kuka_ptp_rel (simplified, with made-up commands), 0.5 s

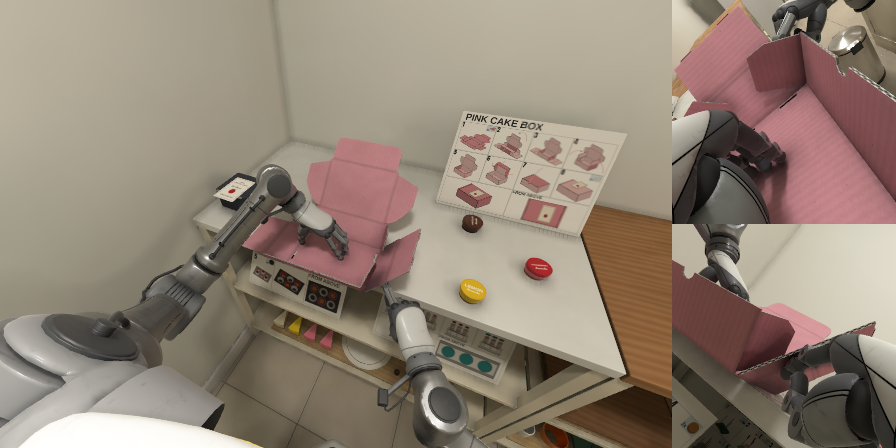R joints 17 30 -72 110 -62 -45 90, 476 49 848, 64 38 -67, 58 35 74, 0, tips 27 86 102, 30 116 132, 6 43 71, -11 40 63. L joints 21 37 -5 111 77 -96 -51, 555 277 876, 9 -3 -100, -7 100 -3, 104, tips 9 11 132, 25 -113 135, 6 -113 135, -11 -113 131. Torso joints 729. Base. Head 25 43. Camera 124 34 1434, 66 30 -68, 42 -91 0

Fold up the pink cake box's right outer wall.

R: PTP_REL {A1 1.97, A2 1.49, A3 0.97, A4 4.65, A5 11.19, A6 1.96, A7 -3.27}
R: SET_index({index_x 0.2, index_y 2.4, index_z -0.6})
L: PTP_REL {A1 0.00, A2 0.01, A3 0.02, A4 0.11, A5 0.01, A6 -0.03, A7 0.08}
L: SET_middle({middle_x 1.0, middle_y -0.3, middle_z 0.3})
